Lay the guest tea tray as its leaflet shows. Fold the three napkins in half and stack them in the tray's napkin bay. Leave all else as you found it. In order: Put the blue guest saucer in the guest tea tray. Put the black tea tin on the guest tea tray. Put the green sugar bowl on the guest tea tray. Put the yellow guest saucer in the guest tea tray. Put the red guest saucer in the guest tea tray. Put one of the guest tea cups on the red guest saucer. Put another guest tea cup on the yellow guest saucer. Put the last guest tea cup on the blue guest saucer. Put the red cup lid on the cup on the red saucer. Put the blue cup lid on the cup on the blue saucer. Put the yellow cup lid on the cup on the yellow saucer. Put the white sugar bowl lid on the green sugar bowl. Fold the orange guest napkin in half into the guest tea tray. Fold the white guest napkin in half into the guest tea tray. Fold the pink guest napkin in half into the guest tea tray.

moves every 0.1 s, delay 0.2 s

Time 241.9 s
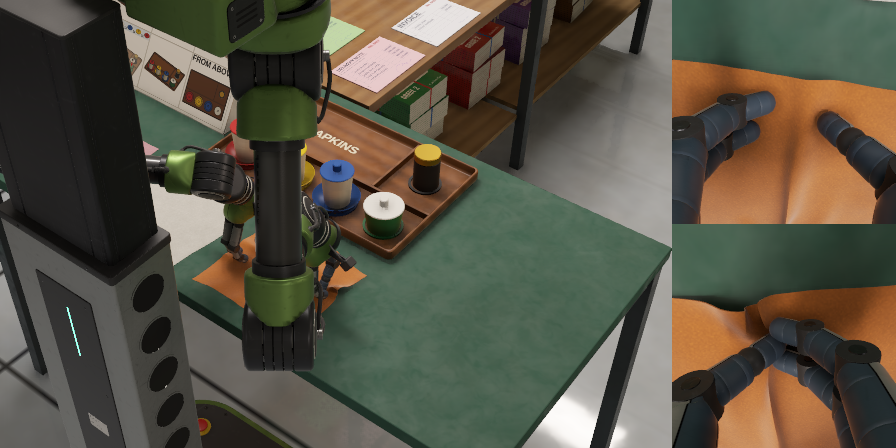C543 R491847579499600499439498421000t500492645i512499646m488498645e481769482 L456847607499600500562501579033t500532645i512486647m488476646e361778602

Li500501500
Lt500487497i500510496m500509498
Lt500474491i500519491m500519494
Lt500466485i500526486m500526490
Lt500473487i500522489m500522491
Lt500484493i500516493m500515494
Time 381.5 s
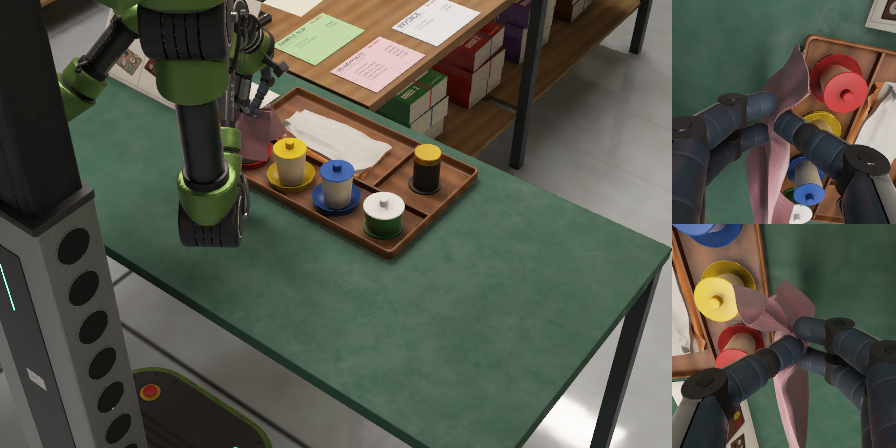C543 R463786641499600499439499421000t500504640i512515644m488515644e449783559 L431786665499600500554501584000t500500643i512486646m488484644e360783623

R528498521 L528499521
R529499521 L528499522
R528499522 L528499522
R528499521 L529499522
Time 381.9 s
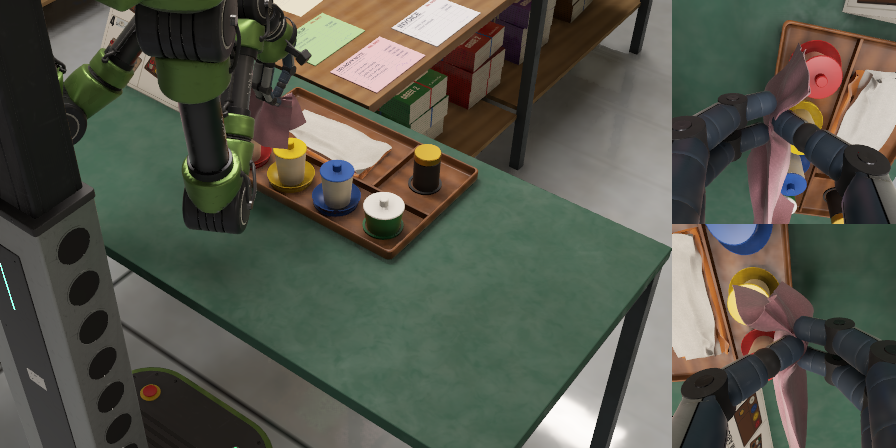C543 R472785648499600499439499421000t500504640i512515644m488515644e451783568 L441785672499600499554501584000t500500643i512486646m488484644e371783628

R528499522 L529499521
R529499521 L528499521
R528499521 L528499522
R528500521 L528500522
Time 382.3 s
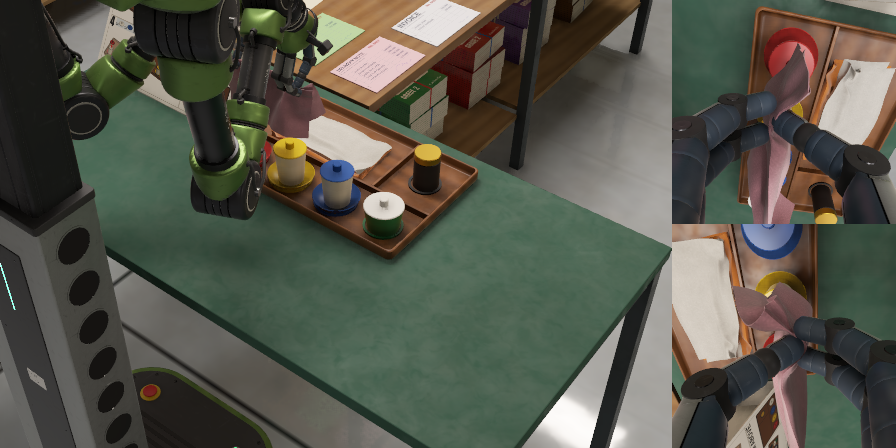C543 R482785655499600499439499421000t500504640i512515644m488515644e454781575 L450785679499600499554501584000t500500643i512486646m488484644e380781633

R528500522 L528500522
R527502523 L527502522
R527505523 L526505523
R525508523 L524508523
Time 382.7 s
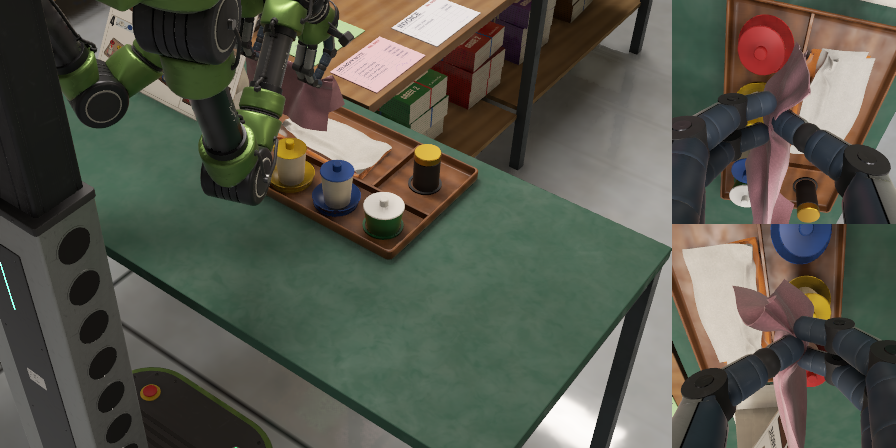C543 R491785663499600499439499421000t500504640i512515644m488515644e458779583 L460785687499600499554501584000t500500643i512486646m488484644e388778638

R523511523 L523511524
R521514523 L521514523
R520516523 L519517523
R519518523 L518518523
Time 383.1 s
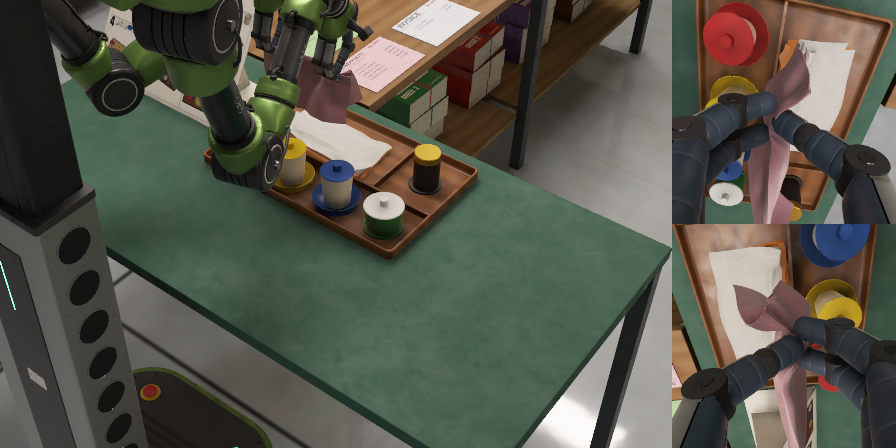C543 R500788671499600499439499421000t500504640i512515644m488515644e462777589 L468788695499600499554501584000t500500643i512486646m488484644e395775643

R518519524 L518519524
R518519524 L518518524
R518519523 L518519523
R518519523 L518519523
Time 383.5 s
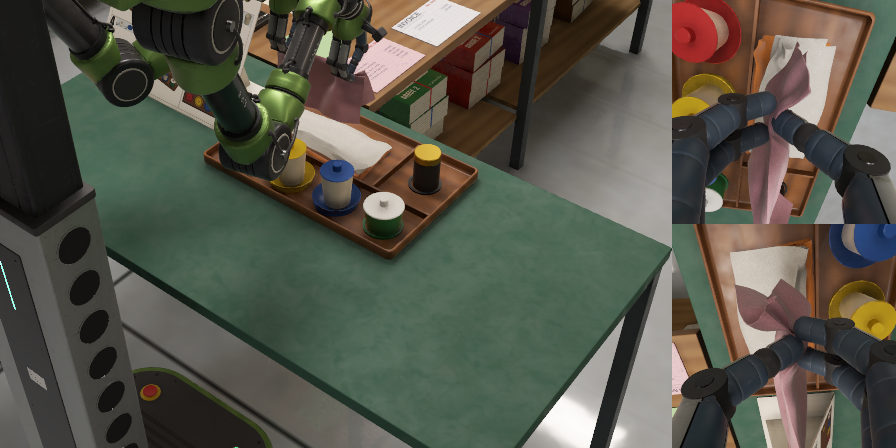C543 R507794679499600499439499421000t500504640i512515644m488515644e465774594 L475794703499600499554501584000t500500643i512486646m488484644e399772647

R518519523 L518519523
R518518523 L518519523
R518518523 L518518523
R518518523 L518519523
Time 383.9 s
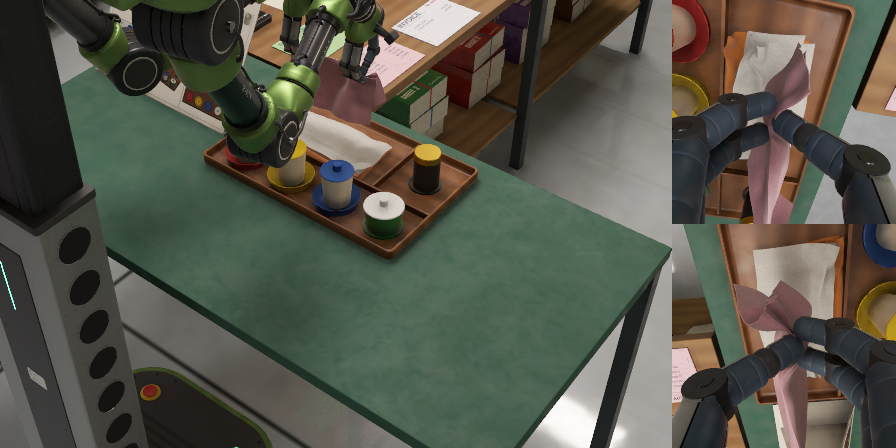C543 R513800687499600499439499421000t500504640i512515644m488515644e468771599 L481800711499600499554501584000t500500643i512486646m488484644e403769651

R518519523 L518518523
R516517521 L516517521
R514515518 L514514518
R511510513 L510511514
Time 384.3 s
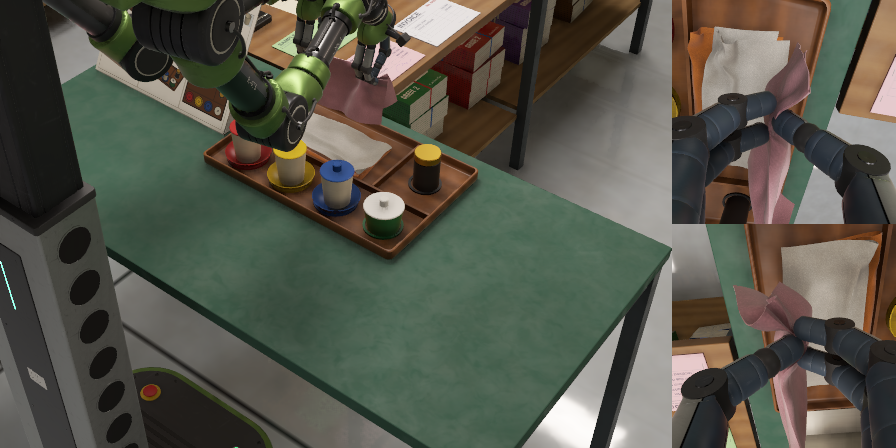C543 R519807695499600499439499421000t500504640i512515644m488515644e472767605 L487807719499600499554501584000t500500643i512486646m488484644e408764656

R507507509 L507507510
R504503505
hold
hold
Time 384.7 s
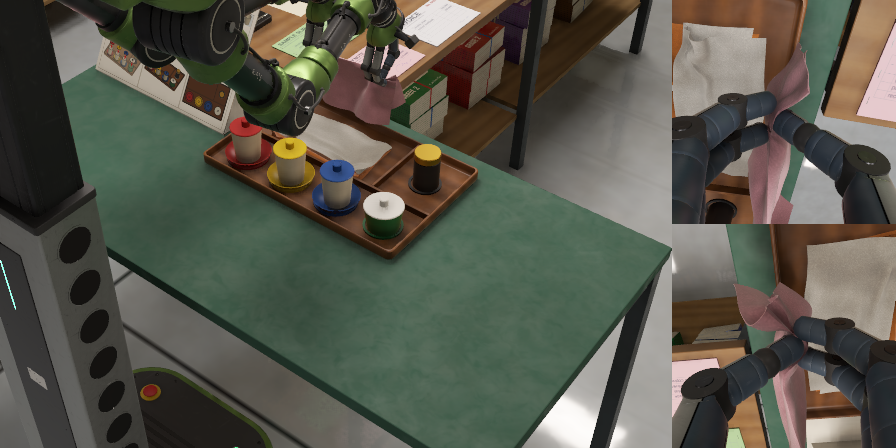C543 R523811701499600499439499421000t500504640i512515644m488515644e475763609 L492811725499600499554501584000t500500643i512486646m488484644e412760659

hold
hold
hold
hold
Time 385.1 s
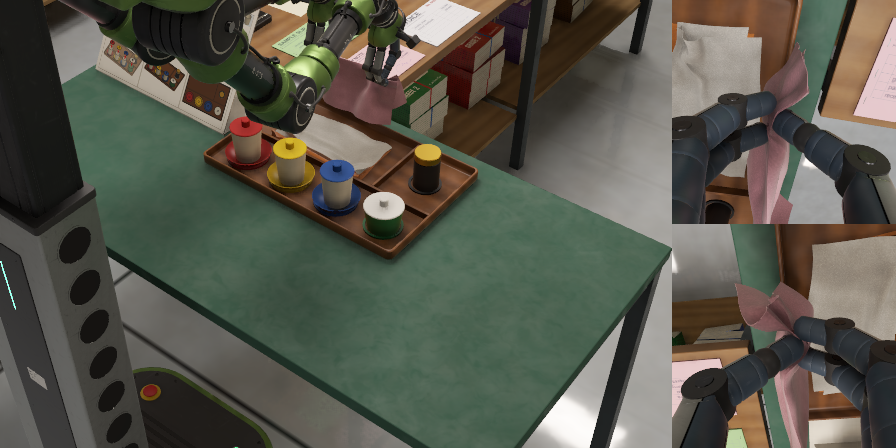C543 R524812701500600499439499421000t500504640i512515644m488515644e475762610 L492812725500600500554501584000t500500643i512486646m488484644e412759660

R498499498
hold
hold
hold
hold
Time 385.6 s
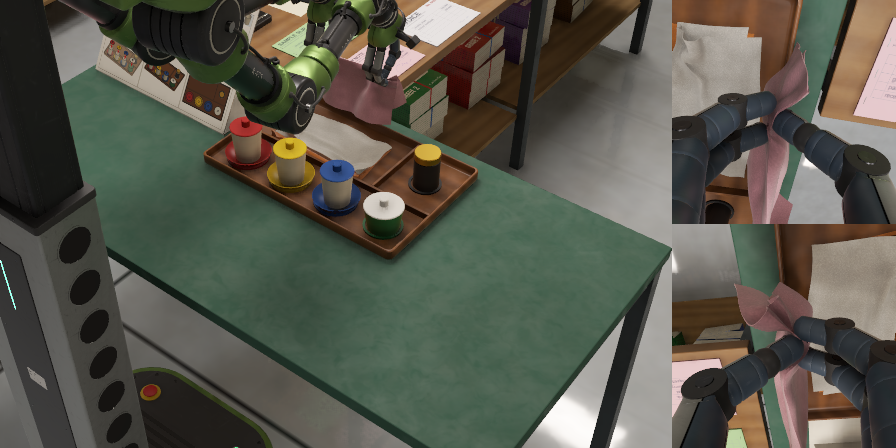C543 R524812701500600500439499421000t500504640i512515644m488515644e475763610 L492812725500600500554501584000t500500643i512486646m488484644e412759660

L499499499
hold
hold
R500500501 L500500500
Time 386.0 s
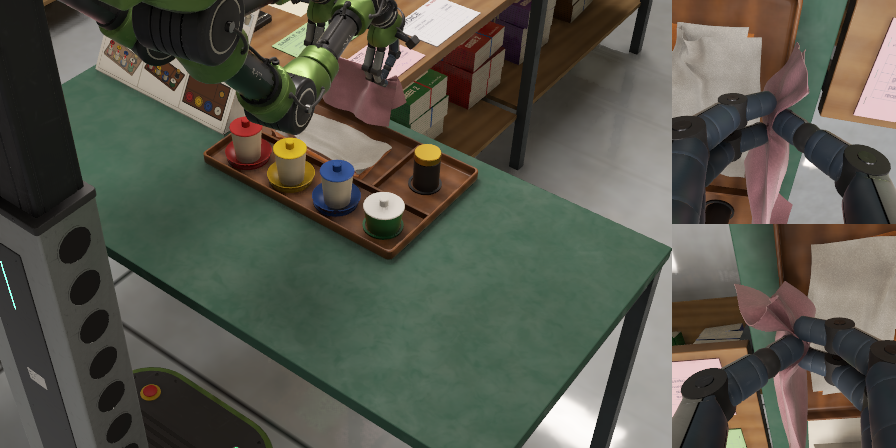C543 R524812701500600499439499421000t500504640i512515644m488515644e475763610 L492812725500600500554501584000t500500643i512486646m488484644e412759660

R502502502 L501502502
R504504505 L503505504500499500500
R506506506500501500500 L505507506
R506508508 L507507508
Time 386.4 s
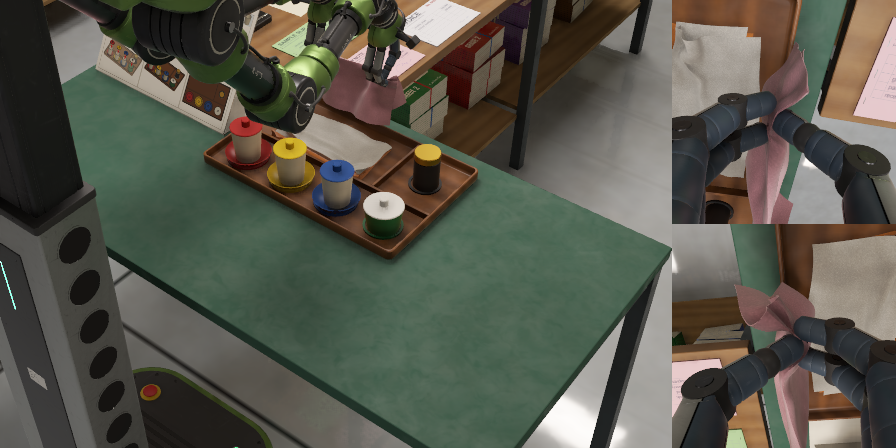C543 R524812702500600499439499421000t500504640i512515644m488515644e475762610 L492812725499600500554501584000t500500643i512486646m488484644e412759660

R506509507 L507508508
R506510507 L506510507
R505512505 L504511505
R502513503 L501513502
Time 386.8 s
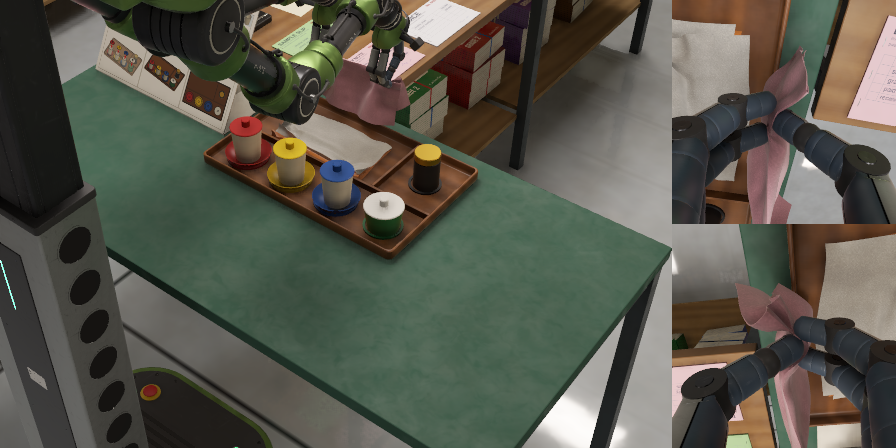C543 R526815704499600499438499421000t500504640i512515644m488515644e477760613 L495815728499600499553501585000t500500643i512486646m488484644e415756662

R499513499 L498513499
R495511494 L494511494
R492508490 L492507490
R490504488 L490503487
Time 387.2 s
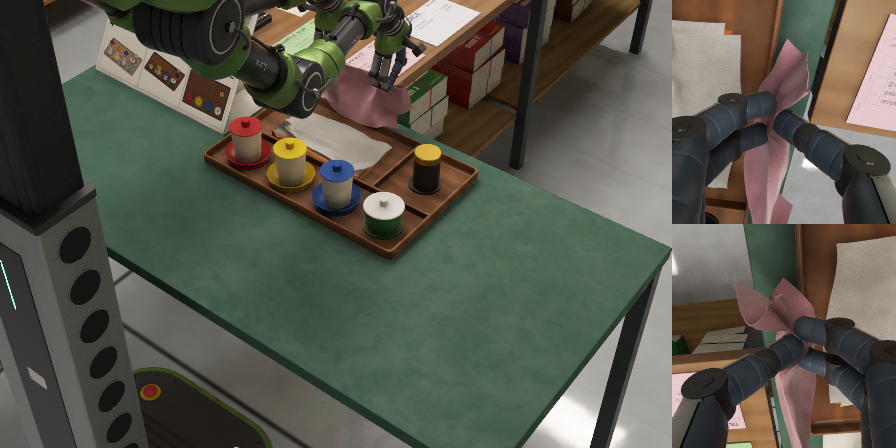C543 R527820705499600499438499421000t500504640i512515644m488515644e478758614 L495820729499600499553501585000t500500643i512486646m488484644e416754664

R489501487 L489502486
R489501486 L489502486
R489501486 L489502486
R489503486 L490502487
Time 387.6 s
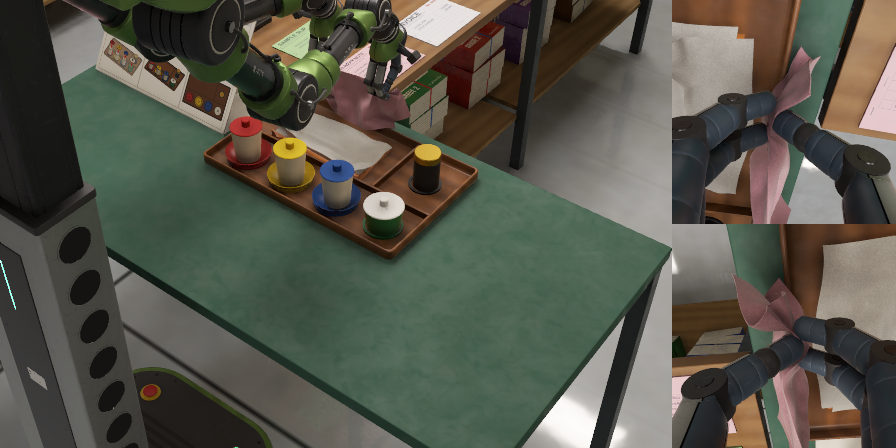C543 R524821702500600500438499421000t500504640i512515644m488515644e476761611 L492821725500600500553501585000t500500643i512486646m488484644e413758661

R489503486 L490503487499500500500
R490504487 L490504487
R490505487 L490505487
R490506488 L489506487
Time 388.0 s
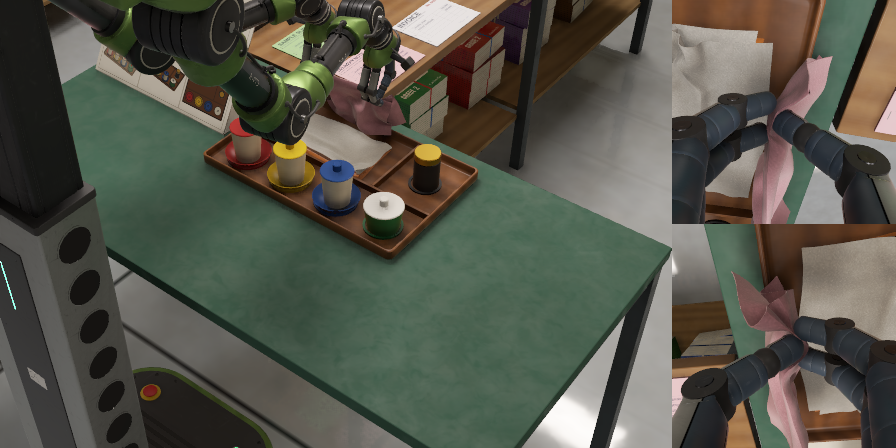C543 R521822697500600500438499421000t500504640i512515644m488515644e473766606 L489822721500600499553501585000t500500643i512486646m488484644e409762657

R490507487 L489506488
R490506488 L490506488
R490506487 L490506488
R490506488 L490507488
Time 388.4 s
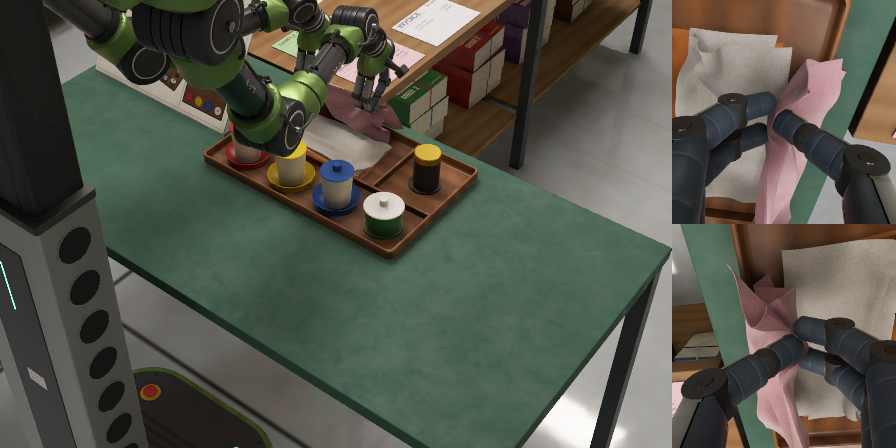C543 R518825694500600500438499421000t500504640i512515644m488515644e470769602 L486825717500600499553501585000t500500643i512486646m488484644e406766654

R490507488 L490507488
R491508488 L491508488
R491508488 L491508488
R491509489 L491508488
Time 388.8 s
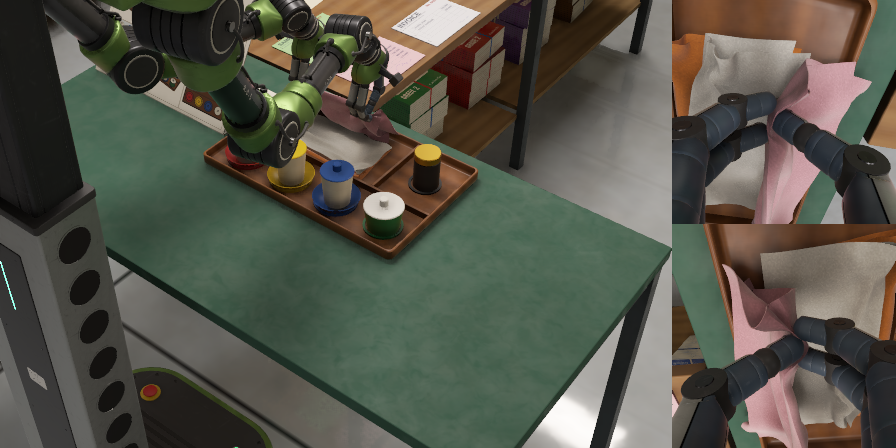C543 R515827690500600500438499421000t500504640i512515644m488515644e468772598 L483827713500600499553501585000t500500643i512486646m488484644e402769651

R491509489 L491509488
R491509489 L492508489
R491508489 L491509489
R491509488 L492508489
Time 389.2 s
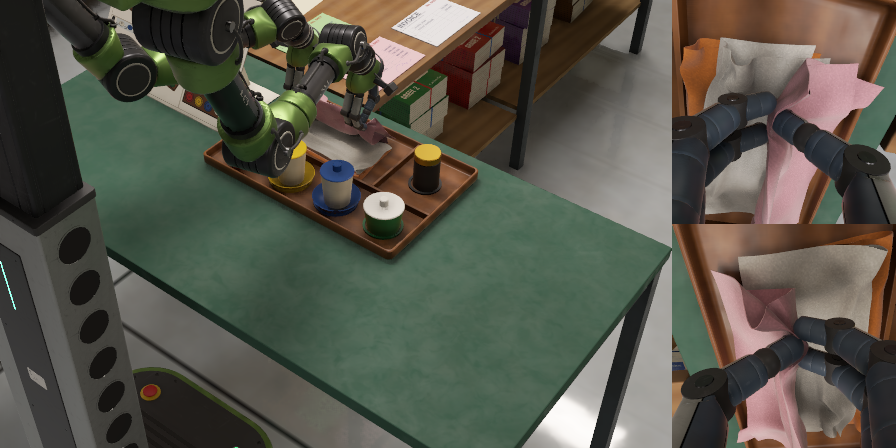C543 R512830686500600499438499421000t500504640i512515644m488515644e466774594 L481830710500600499553501585000t500500643i512486646m488484644e399772648

R491509489 L491509489
R491509489 L491510489
R491509489 L491509489
R491509489 L491509489
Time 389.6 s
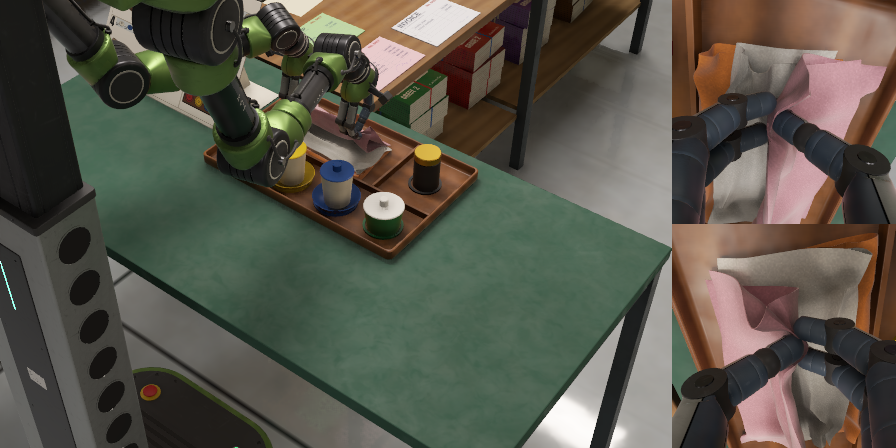C543 R510833683500600499438499421000t500504640i512515644m488515644e464776590 L478833706500600499553501585000t500500643i512486646m488484644e396774646

R491509489 L491509489
R492508490 L492508490
R493507491 L493507491
R495506493 L495505493
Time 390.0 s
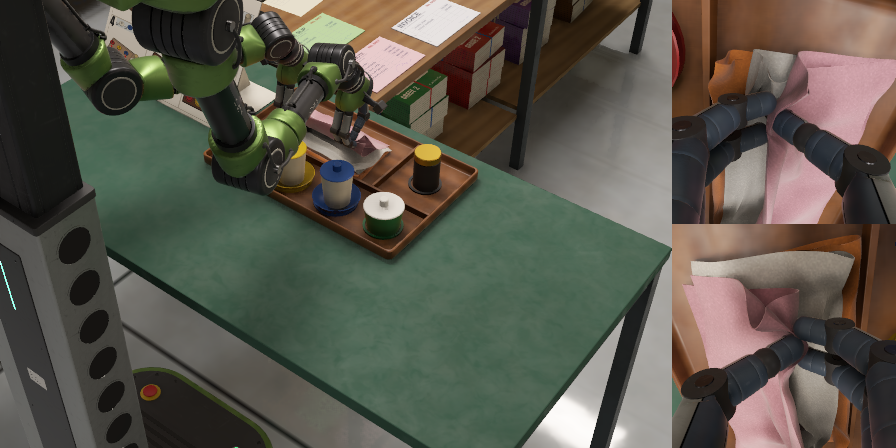C543 R507836679500600499438499421000t500504640i512515644m488515644e462778587 L475836703500600499553501585000t500500643i512486646m488484644e393776643

R496504495 L496504495
hold
L498501498
hold
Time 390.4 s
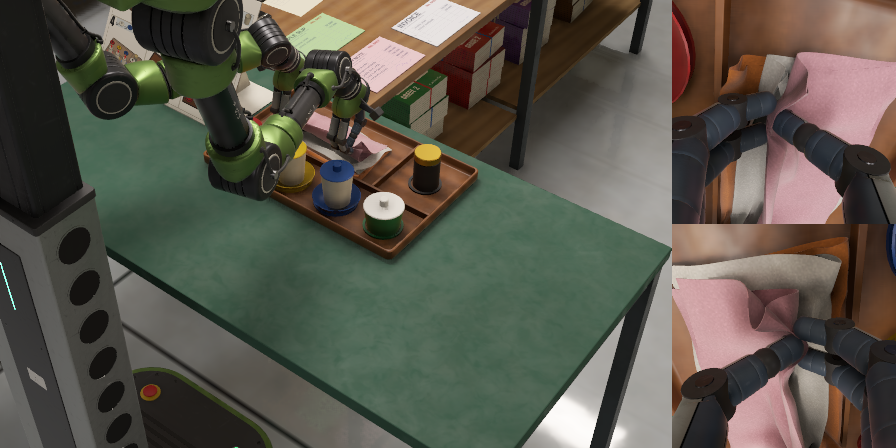C543 R505838677500600499438499421000t500504640i512515644m488515644e461779584 L474838701500600499553501585000t500500643i512486646m488484644e391777642

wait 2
R499499499500502500500 L499499499500498500500
R499499499500504500500 L500499499500496500500
R499500499500507500500 L500499499501494500500
R498500499500509500500 L500500499501492500500
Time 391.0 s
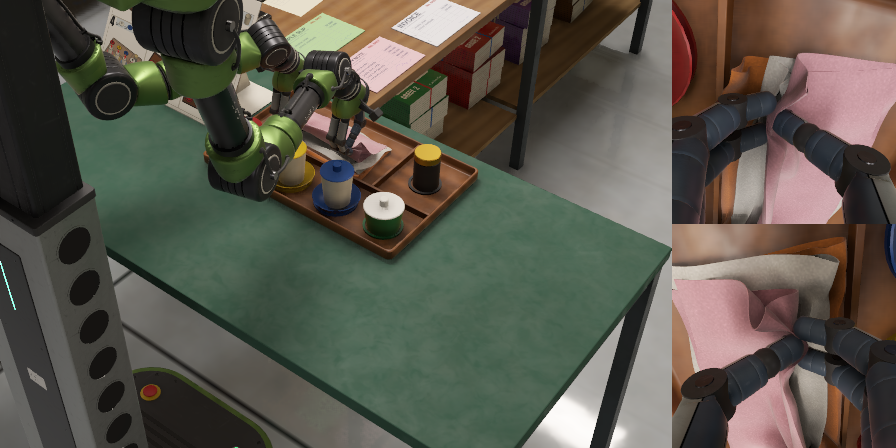C543 R505839677500600499437499422000t500504640i512515644m488515644e461779584 L474839701500600499552501585000t500500643i512486646m488484644e391777641

R498501499500511500500 L499500499501490500500
R498500499500513500500 L499500498500489500500
R498500499500514500500 L499500498500488500500
R498500499500514500500 L499500498500488500500
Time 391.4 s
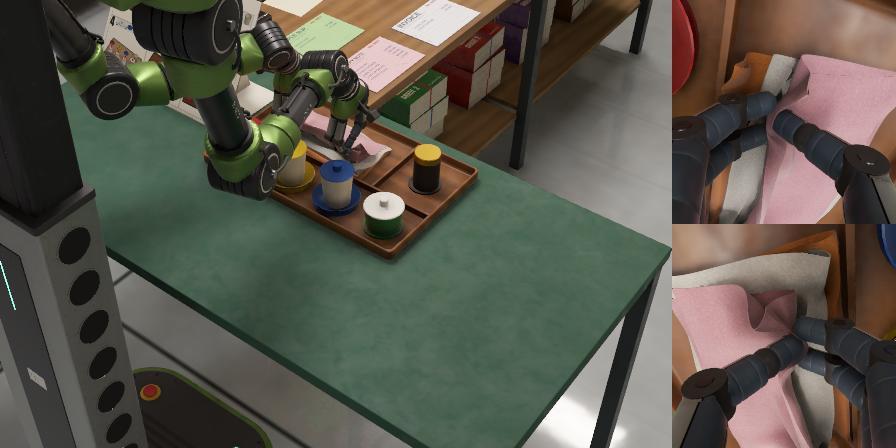C543 R505839677499600499430499429000t500504640i512515644m488515644e460779584 L474839700500600499544501590000t500500643i512486646m488484644e391777641

R498500500500512500500 L500500498501489500500
R498500500500511500500 L500500498500491500500
R499500500500508499500 L500500499500493500500
R499500499500506500500 L500499499500495500500
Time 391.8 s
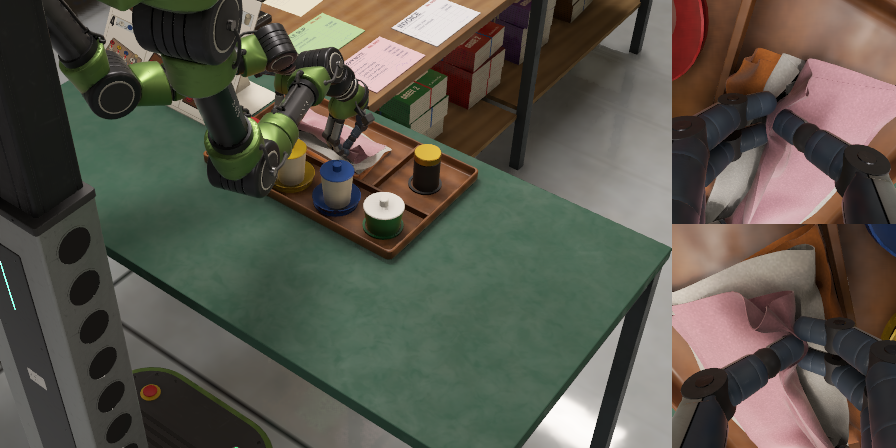C543 R505839677499600500420499440000t500504640i512515644m488515644e460778585 L474839700500600500532500595000t500500643i512486646m488484644e393776641

L499499499
hold
hold
hold
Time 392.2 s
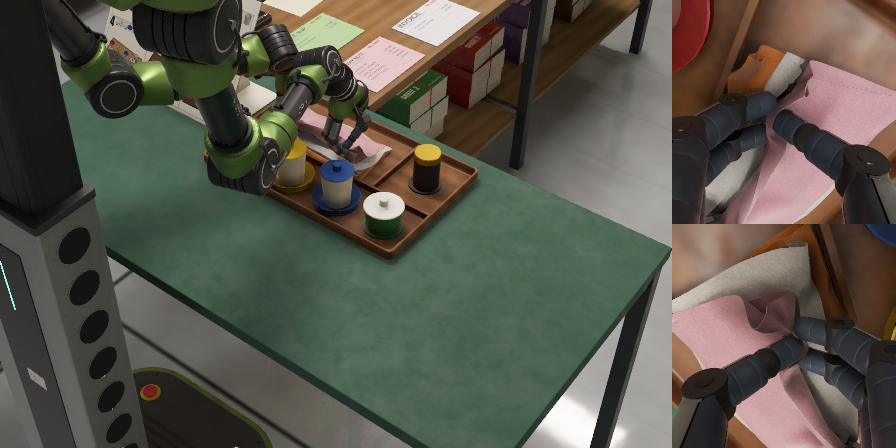C543 R504839677499600500416499446000t500504640i512515644m488515644e460778586 L474839700500600499527501596000t500500643i512486646m488484644e394776641

Li500526487m500517493
Rt500511492i500485495m500486495 Lt500483488i500520491m500513496
Rt500492502i500495500m500495500 Lt500502498i500508497m500506500
Rt500479505i500502502m500502502 Lt500515502i500499500m500501502
Rt500477505i500503502m500504502 Lt500517502i500497500m500499502
Rt500480504i500505502 Lt500516503i500494501m500497502
Rt500492501m500503501 Lt500507501i500496501m500498501
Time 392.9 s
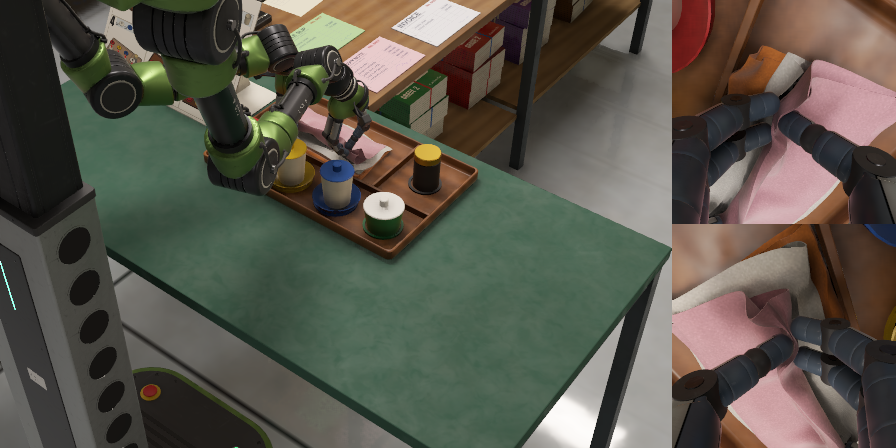C543 R504839677499600500416499446003t500493643i512514645m488514645e460778586 L474839700500600499527501596003t500508643i512488646m488486645e394776641

Ri500501500 Lt500501501
Rt500501500
Rt500501500
Rt500501500 Lt500499500i500501500
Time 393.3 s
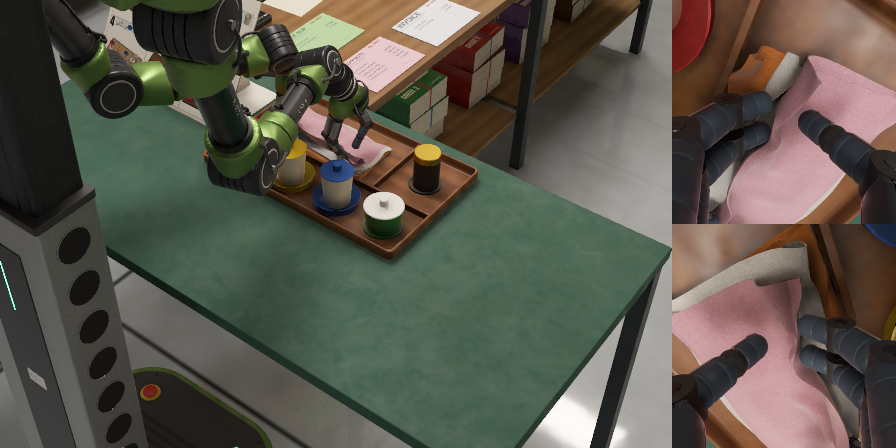C543 R504839677499600500416499446020t500480645i512517647m488518647e460778586 L474839700500600499527501596017t500518646i512483647m488484646e394776641

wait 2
R498499497 L498500498
R496499494 L496500496
R493499491 L493499493500499500500
R492499488500501499500 L491498490
R491499486 L491495490
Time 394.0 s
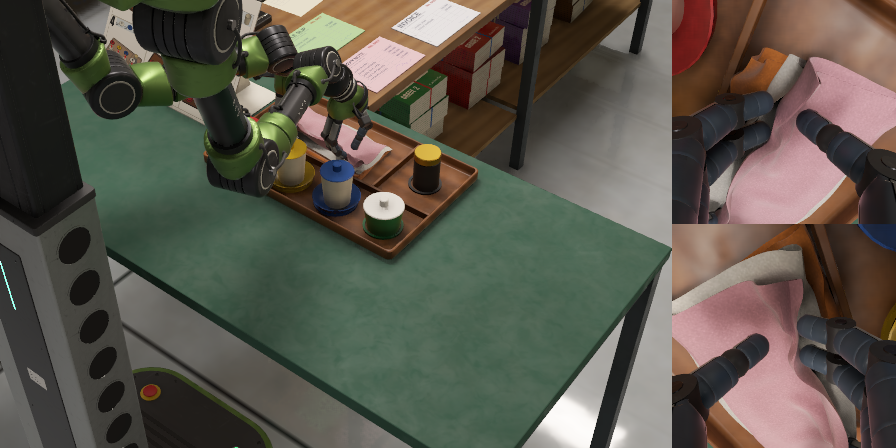C543 R504840676499600500416499446019t500481645i512517646m488518647e460778586 L473839699500600499527501596016t500517646i512484647m488484646e393776641

R490497485 L492492492
R493492489 L495487495
R495487494 L497484497
R498482498 L498483498
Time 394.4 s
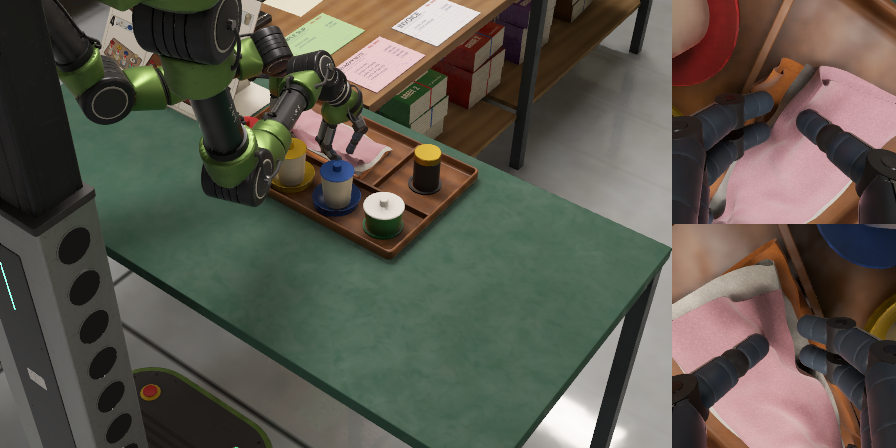C543 R501839672500600500415500447019t500481645i512517646m488518647e458780581 L471838696500600500526500597016t500517646i512484647m488484646e390777639

R499481499 L499482499
R499480500 L499481500
R499480499 L499481500
R499480500 L500481500
